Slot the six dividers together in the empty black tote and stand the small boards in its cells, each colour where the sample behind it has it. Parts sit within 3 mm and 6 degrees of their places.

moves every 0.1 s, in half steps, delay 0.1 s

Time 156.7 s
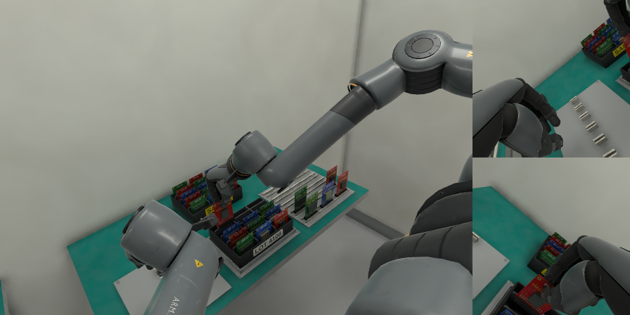C532 R479623400496600504433494574000t517540622i524554624m506552624r486542557e581540389 L450617346496600506562507422010t516466623i525440624m506440624r487460567e478554235

R503542497
R503552500500498503500
R500556500
R500550500e491530492
R500538500
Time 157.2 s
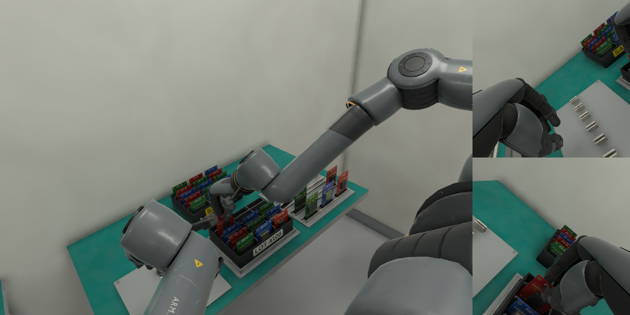C532 R479634400494600503431494572000t517540622i524554624m506552624r486542557e581548389 L450617346496600506562507422010t516466623i525440624m506440624r487460567e478554235

R500522500
R502510499
hold
hold
hold
R501502502t501511496i499494497m500495497
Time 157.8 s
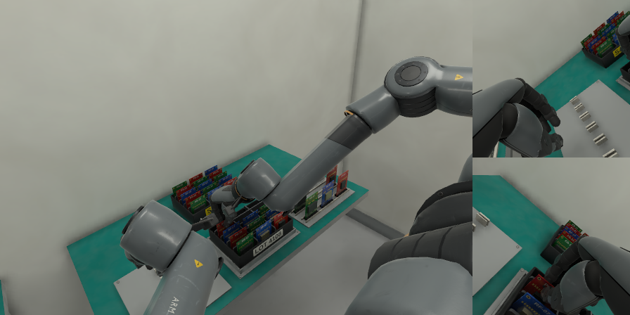C532 R479640400494600503431494572000t517540622i524554624m506552624r487542557e580552388 L450617346496600506562507422010t516466623i525440624m506440624r487460567e478554235

R501504502t500504499i500498499m500498499
R501504502t500499500i500501500m500501500
Rt500499500i500501500m500501500
R500500500t500498500i500502500m500502500
R498494501t500498500i500502500m500502500
R498478501
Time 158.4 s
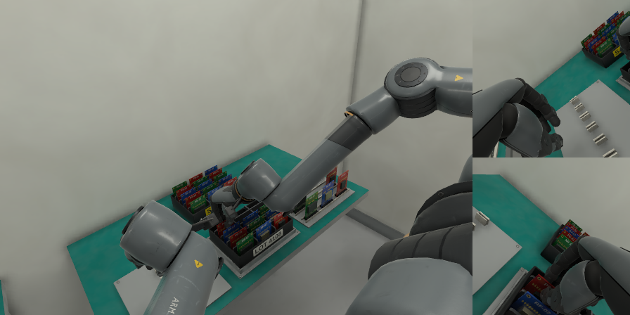C532 R479641400494600503431494572000t517538623i524555624m506554624r486542557e580552388 L450617346496600506562507422010t516466623i525440624m506440624r487460567e478554235

R504464502i500502500m500503500r500499502
R516458507m500503500r500499505
R534462516502502499500t500499500m500503500r500498506
R560474531t500498501i500501501r500499506e546458534
R583490543499504498500r500499505e563462541
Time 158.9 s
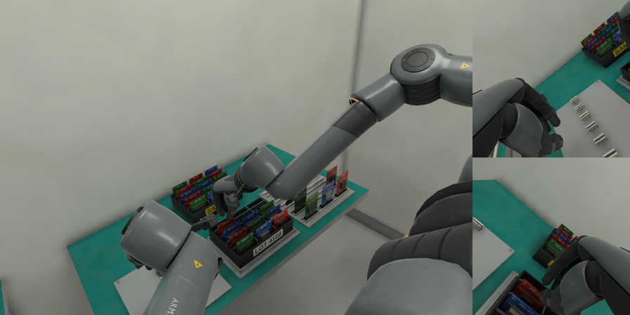C532 R483632402494600504431493572005t517536623i525558624m506558624r487541561e584546392 L450617346496600506562507422010t516466623i525440624m506440624r487460567e478554235

R593496550500506500500r500500503e571470542
R595500549
R594500547502504499500r500500501
R594502547500504497500e577484527
R592500548499504498500e578482522
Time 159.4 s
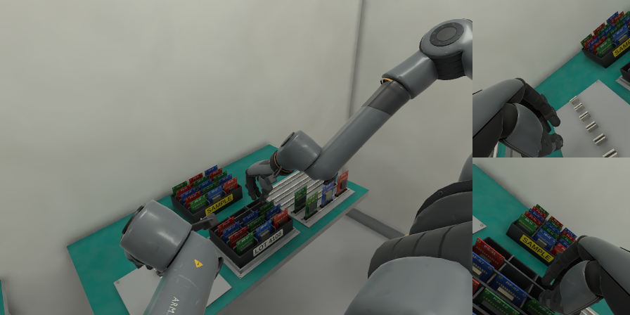C532 R506631414494600505434493575008t517534624i525559625m506559624r487540566e604539402 L450617346496600506562507422010t516466623i525440624m506440624r487460567e478554235

R592500548500504500500e579484517
R594502547502504499500e581490513
R589506545500504497500e574496508
R565516535499504498500e554506505
R541524521500502500500e528512503
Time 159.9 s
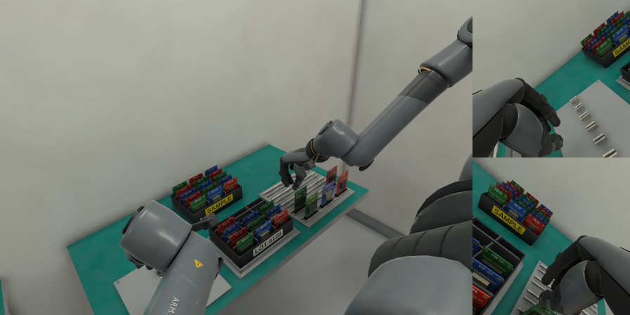C532 R531631427495600505437493577008t517534624i525559625m506559624r487540567e625536407 L450617346496600506562507422010t516466623i525440624m506440624r487460567e478554235

R518518509
R504506505
hold
hold
hold
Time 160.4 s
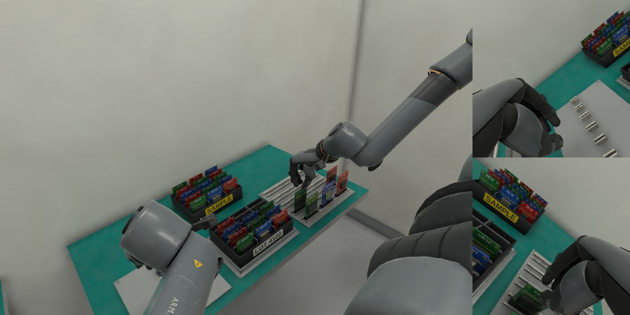C532 R536635429495600505437493578008t517534624i525559625m506559624r487540567e629537407 L450617346496600506562507422010t516466623i525440624m506440624r487460567e478554235

hold
R500500500
hold
hold
R500524500t500504500i500495500m500498501
R500544500t500506500i499494500m500496501
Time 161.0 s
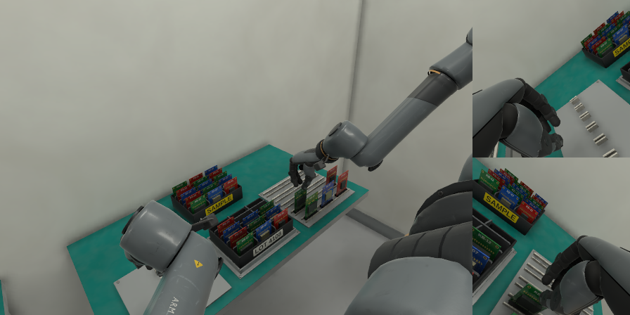C532 R536635429495600505437493578008t517534624i525559625m506559624r487540567e629537407 L450617346496600506562507422010t516466623i525440624m506440624r487460567e478554235

R499538498i499493499m500495500
Rt500505499m500494499
R500502500t501506497i500496498m500497498r500500499
Rt502513495i499493497m500496497r500500497
Rt502519492i499490496m500494496
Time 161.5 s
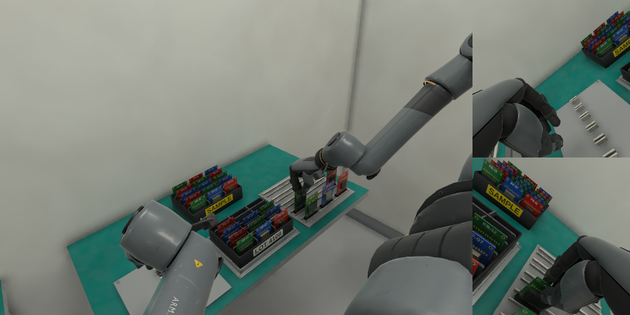C532 R536642429496600505437493578000t517539623i524553625m506554624r487540566e628543408 L450617346496600506562507422010t516466623i525440624m506440624r487460567e478554235

R500496500t502518493r500500497
R500472500r500500497
R500442500r500500497e508450494
R500414500r500500497e511428488
R497398497
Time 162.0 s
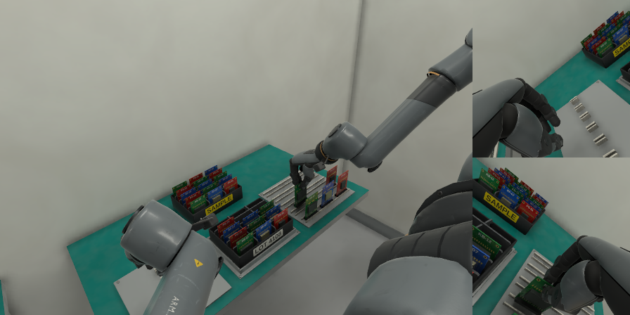C532 R536633429495600505437493578000t516540623i524553625m506554624r487540561e629538407 L450617346496600505562507422010t516466623i525440624m506440624r487460567e478554235

R473412486r500501497
R444438473499498498500
R415470464499494498500e426478489
R399490459499494498500r500501498
R392498454499494498500
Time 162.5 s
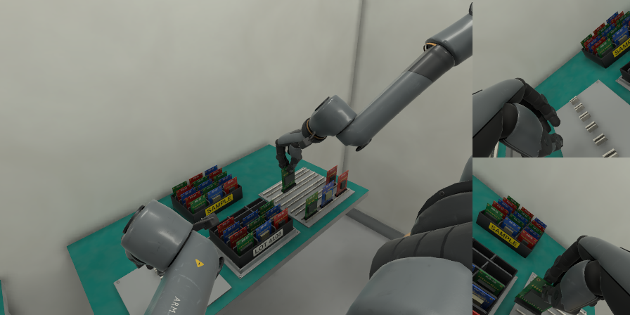C532 R523616424496600504435494576000t516540623i524553625m506554624r487541558e623525404 L451617346495600505562507422010t516466623i525440624m506440624r487460567e478554235

R396500453500496500500e407514478
R396502453500496500500e407518473
R402510457500494500500e416526471
R428526469e434534477
R458542480e457540486
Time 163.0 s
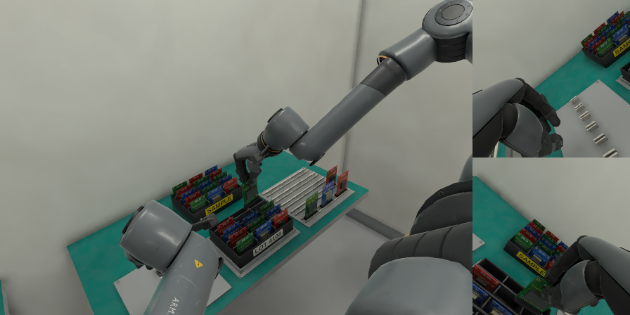C532 R495618412497600503432495573000t516540623i524553625m506554624r487542556e597529398 L450617346496600506562507422010t516466623i525440624m506440624r487460567e478554235

R485530494e481528495
R498510501e497508500
hold
hold
R500512497497510503500
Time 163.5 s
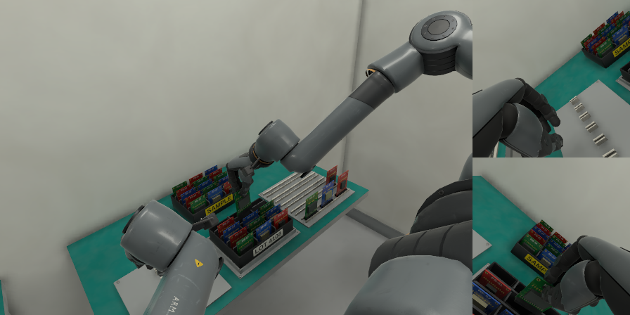C532 R492623411496600504432495573000t516540623i524553625m506554624r487542556e591534396 L451617346496600506562507422010t516466623i525440624m506440624r487460567e478554235

R500526497493518504500
R502542499494514502500 L500500500
R501554502
R501556502e489534496
R500550500
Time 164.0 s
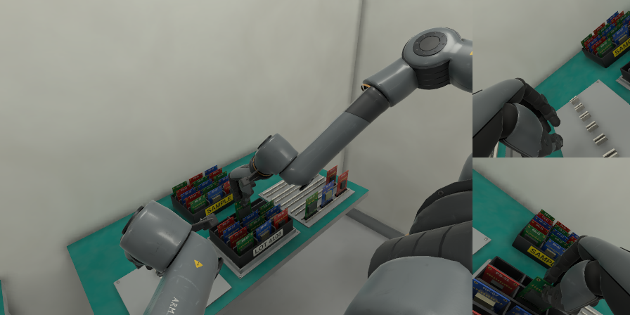C532 R492633410495600500439496579000t516540623i524553625m506554624r487542556e590541396 L450617346496600506562507422010t516466623i525440624m506440624r487460567e478554235

R500536497
R502524499
R501512502
hold
hold
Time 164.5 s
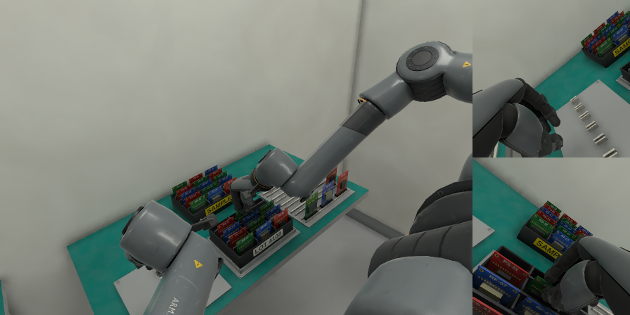C532 R492640410495600501439496579000t516540623i524553625m506554624r487542556e588547395 L450617346496600506562507422010t516466623i525440624m506440624r487460567e478554235

hold
R502502499t502508497i500495498m500497499
R502504499t499500500i500499500m500499500
Rt500499500i500501500m500501500
R500500500t500499500i500502500m500502500
Rt500499500i500503500m500503500
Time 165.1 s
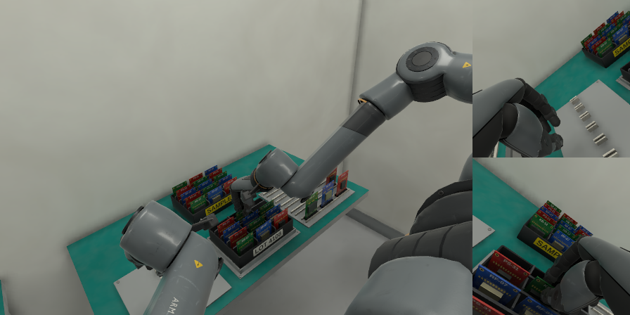C532 R492641410495600501439496579000t516538623i524554625m506554624r487542556e588547395 L450617346496600506562507422010t516466623i525440624m506440624r487460567e478554235

R498494501t500498500i500503500m500503500
R498478501
R503464503i500503500r500499504
R515458509t500499500m500501500r500498506e518462509
R532460517t500499500r500499508e527458514
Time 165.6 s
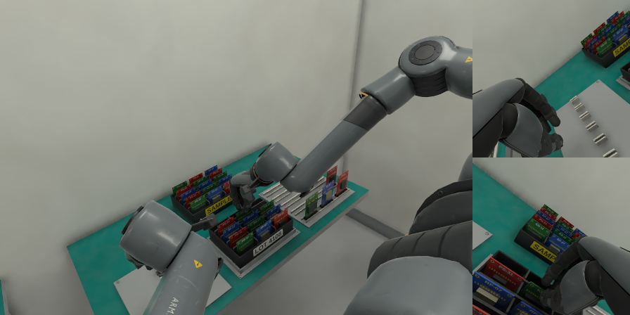C532 R492637411495600501439496579005t516536623i524557625m506558624r487542557e589545396 L450617346496600506562507422010t516466623i525440624m506440624r487460567e478554235

R559474534
R581490547502500499500t501499500r500500504
R589496554e575482531
R591500554e576482526
R589500551e578486522
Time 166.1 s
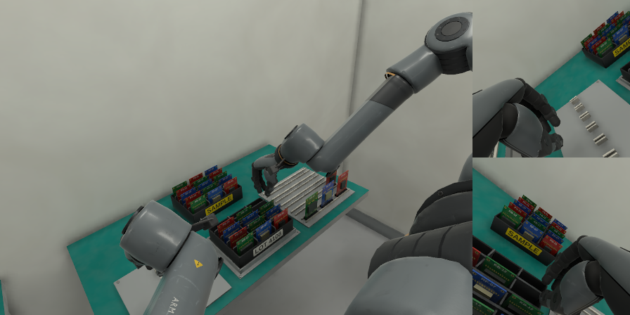C532 R511631421495600502439495579007t517535623i525559625m506558624r487540566e604537402 L450617346496600506562507422010t516466623i525440624m506440624r487460567e478554235

R589500551502498499500e578486516
R590500553e577488512
R590500553502500499500e579492507
R589500554e575494503
R589500554503500500500e574494498
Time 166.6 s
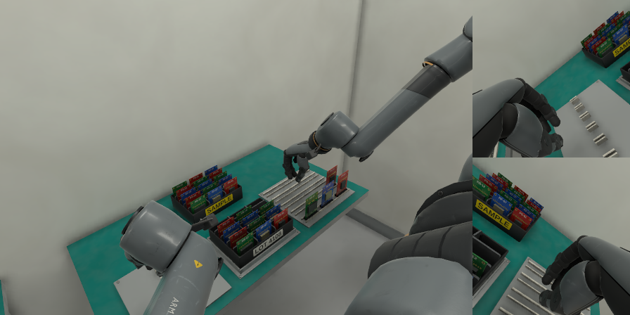C532 R535631435495600503438495578007t517535623i525559625m506558624r487540566e625533406 L450617346496600506562507422010t516466623i525440624m506440624r487460567e478554235

R589500554e571496495
R589500551e570496491
R590502553502500499500e568498488
R585504549e559500487
R563516539e540512492
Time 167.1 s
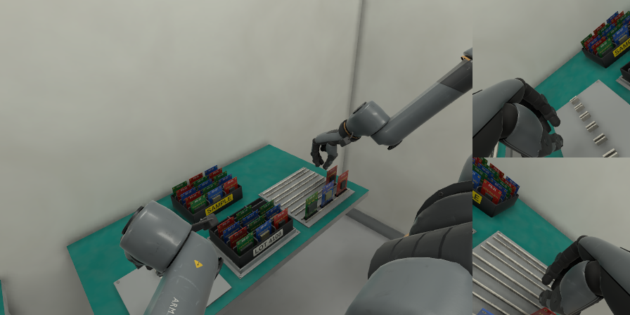C532 R557631448495600505438493578007t517535623i525559625m506558624r487540566e645533405 L450617346496600506562507422010t516466623i525440624m506440624r487460567e478554235

R538526523e522518498
R516520510e508514501
Re503504500
hold
hold
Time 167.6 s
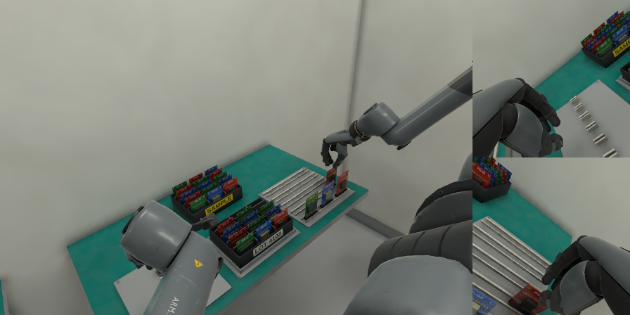C532 R567635454496600505438493578007t517535623i525559625m506558624r487540566e651535404 L450617346496600506562507422010t516466623i525440624m506440624r487460567e478554235

hold
R500500500500498500500
R500514500t500504500i499494499m500496500
R502536499
R502542499t500504500i499494500m500496500
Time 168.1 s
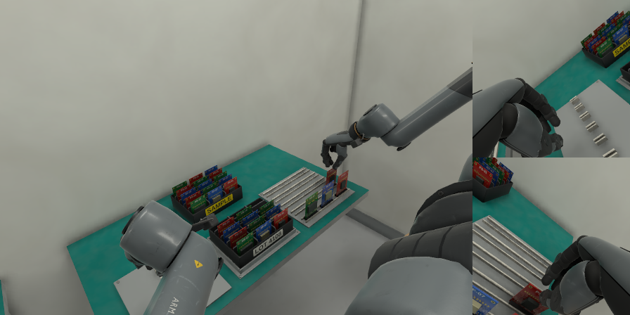C532 R567637454496600505437493578003t517536623i524556625m506557624r487540566e651536404 L450617346496600506562507422010t516466623i525440624m506440624r487460567e478554235

R501524502t500504500i500496500m500496500
R501508502t500503499i500499500m500499500
Rt501509497i500497498m500497498r500500498
Rt502516493i500493496m500494496r500500497
Rt502517493i499492496
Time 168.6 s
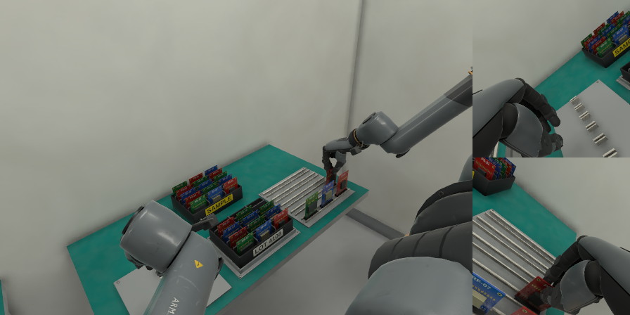C532 R567642454496600505437493578000t517539623i524554625m506554624r487540565e651541405 L450617346496600506562507422010t516466623i525440624m506440624r487460567e478554235

R500486500i499491497m500493497r500500497
R500460500i499491497r500500497
R500428500
R502404499i499490496r500500497e520440481
R488402492e517446480
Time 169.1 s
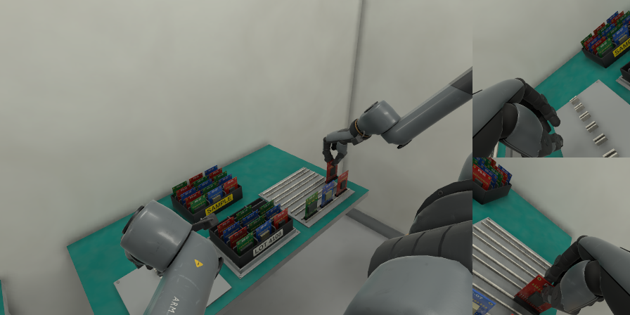C532 R567634454495600505437493578000t517541623i524554625m506553624r487540561e652535403 L450617346496600505562507422010t516466623i525440624m506440624r487460567e478554235

R464422478500498500500e494456489
R436450467t502515494r500501498e466470502
R415480456499496498500e443486513
R403498448499496498500e429498517
R401500447500496500500r500501499e425502516
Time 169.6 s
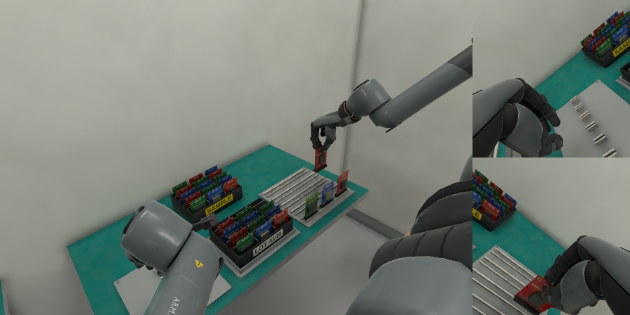C532 R552617446495600505436494576000t517540623i524553625m506553624r487541558e648525402 L450617346496600505562507422010t516466623i525440624m506440624r487460567e478554235

R404500447500496500500e421504511
R401498447e415508508
R401500447498498501500e416506502
R400500445498496501500e417504496
R404502447500496500500e416510492
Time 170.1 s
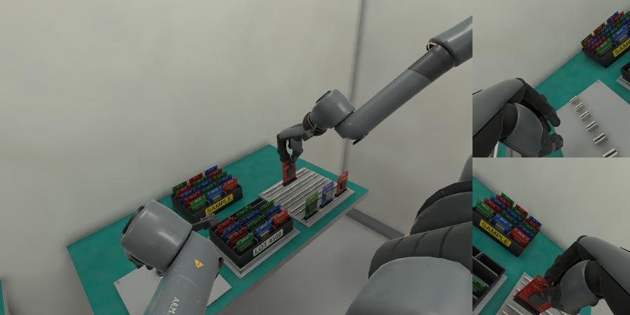C532 R528617433495600504434494575000t517540623i524553625m506553624r487542557e626526405 L450617346495600506562507422010t516466623i525440624m506440624r487460567e478554235

R404504447500496500500e415516488
R419516455e427524487
R447536471500498500500e447534492
R473536486e472532497
R492518496e489514499
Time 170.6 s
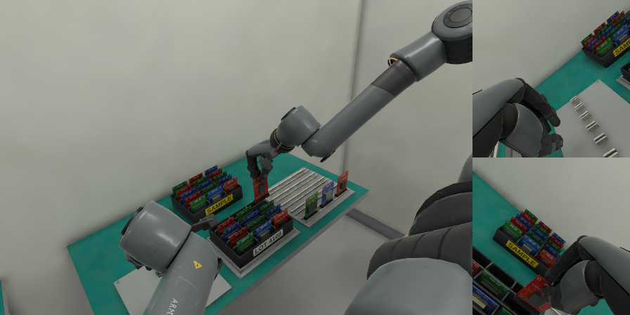C532 R506621421496600503432495573000t517540623i524553625m506553624r487542557e605532402 L450617346496600506562507422010t516466623i525440624m506440624r487460567e478554235

hold
R503498500
R502500499
R499506498500502500500
R500518497500506500500
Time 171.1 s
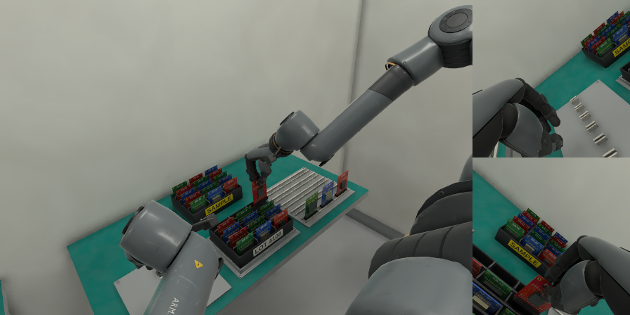C532 R505623420496600503432495573000t517540623i524553625m506553624r487542557e604533402 L450617346496600506562507422010t516466623i525440624m506440624r487460567e478554235

R503532497502508499500
R502548499
R500554500
R502554499e489534499
R501544502
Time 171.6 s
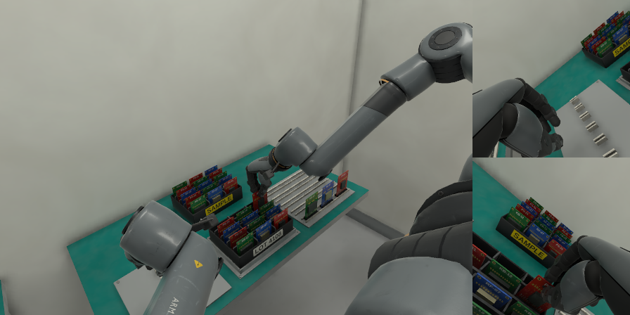C532 R505633420497600504434495575000t517540623i524553625m506553624r487542557e602541402 L450617346496600506562507422010t516466623i525440624m506440624r487460567e478554235

R500530500
R502518499
hold
hold
hold
